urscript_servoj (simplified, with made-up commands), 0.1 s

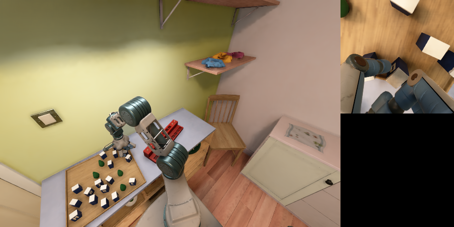R joints 26 -46 33 104 0 42 52, 580 59 854, 0 0 -100, 85 -53 0, 31, tips 0 -27 157, -23 0 98, 0 24 158, -21 0 125. Torso joints 592. Base. Camera 7 108 1576, 61 -50 -62, -64 -77 0
servoj([0.4574, -0.7979, 0.5805, 1.8205, -0.0034, 0.7414, 0.8991])
rq_move(205)
set_thumb([0.000, -0.027, 0.157])
set_index([-0.023, 0.000, 0.098])
set_middle([0.000, 0.024, 0.158])
set_ring([-0.021, 0.000, 0.125])
set_torso([0.592])
set_base([0.000, 0.000, 0.0000])

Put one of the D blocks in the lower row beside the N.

servoj([0.4570, -0.7970, 0.5864, 1.8191, -0.0031, 0.7357, 0.8983])
rq_move(204)
set_ring([-0.021, 0.000, 0.124])
set_base([0.000, 0.000, 0.0002])
